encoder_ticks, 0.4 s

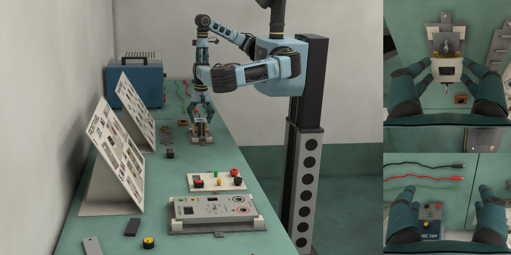R joints -63 77 89 119 98 -115 -72, 313 -456 267, 0 0 -100, 0 100 0, 112, tips 19 -66 131, 19 66 131, -19 66 131, -19 -66 131. L joints 82 22 -93 109 -99 86 86, 377 8 90, 0 0 -100, 100 -3 0, 53, tips 19 34 131, 19 -35 131, -19 -35 131, -19 35 131. Torso joints 732. Base. Camera 608 1778 635, -10 -94 -31, -99 11 1
1335,2928,3060,3396,3157,736,1223,112,19,-66,131,19,66,131,-19,66,131,-19,-66,131,2983,2298,988,3287,920,3029,3022,53,19,34,131,19,-35,131,-19,-35,131,-19,35,131,732,0,0,2048

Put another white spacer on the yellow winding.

1335,2928,3060,3396,3157,736,1223,112,19,-66,131,19,66,131,-19,66,131,-19,-66,131,2972,2297,977,3283,906,3018,3020,38,19,27,130,19,-24,130,-19,-23,129,-19,24,129,732,0,0,2048
